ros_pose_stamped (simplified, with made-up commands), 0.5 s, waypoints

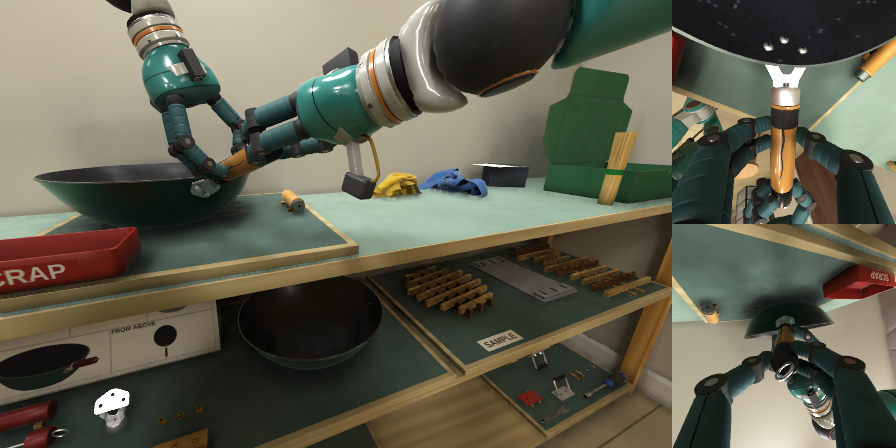R 435 264 932, 17 93 -32, -97 22 12, 18, tips 0 -19 145, 12 15 146, -12 17 146. L 448 356 910, 20 -34 -92, 97 -10 24, 21, tips 0 19 145, 12 -19 146, -12 -19 146. Base. Camera 177 44 943, 85 44 -30, 46 -89 0
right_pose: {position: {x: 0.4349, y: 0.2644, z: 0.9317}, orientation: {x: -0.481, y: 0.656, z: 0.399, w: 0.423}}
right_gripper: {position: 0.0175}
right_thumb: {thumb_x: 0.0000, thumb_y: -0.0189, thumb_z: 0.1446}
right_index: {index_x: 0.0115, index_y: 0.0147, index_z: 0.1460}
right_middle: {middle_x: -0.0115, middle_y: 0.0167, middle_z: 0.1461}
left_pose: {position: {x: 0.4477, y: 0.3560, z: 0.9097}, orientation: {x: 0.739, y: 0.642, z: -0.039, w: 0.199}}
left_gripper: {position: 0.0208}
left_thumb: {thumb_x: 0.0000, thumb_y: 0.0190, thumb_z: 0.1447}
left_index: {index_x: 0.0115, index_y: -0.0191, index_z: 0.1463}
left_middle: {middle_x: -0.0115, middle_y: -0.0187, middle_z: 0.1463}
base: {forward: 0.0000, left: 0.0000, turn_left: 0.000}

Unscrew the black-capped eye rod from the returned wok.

right_pose: {position: {x: 0.4415, y: 0.2600, z: 0.9358}, orientation: {x: -0.752, y: 0.310, z: 0.107, w: 0.572}}
right_gripper: {position: 0.0025}
right_thumb: {thumb_x: 0.0000, thumb_y: 0.0160, thumb_z: 0.1234}
right_index: {index_x: 0.0115, index_y: -0.0126, index_z: 0.1319}
right_middle: {middle_x: -0.0115, middle_y: -0.0128, middle_z: 0.1312}
left_pose: {position: {x: 0.4448, y: 0.3573, z: 0.9096}, orientation: {x: 0.741, y: 0.642, z: -0.040, w: 0.196}}
left_gripper: {position: 0.0062}
left_thumb: {thumb_x: 0.0000, thumb_y: -0.0178, thumb_z: 0.1225}
left_index: {index_x: 0.0115, index_y: 0.0096, index_z: 0.1326}
left_middle: {middle_x: -0.0115, middle_y: 0.0096, middle_z: 0.1326}
base: {forward: 0.0001, left: -0.0001, turn_left: 0.000}
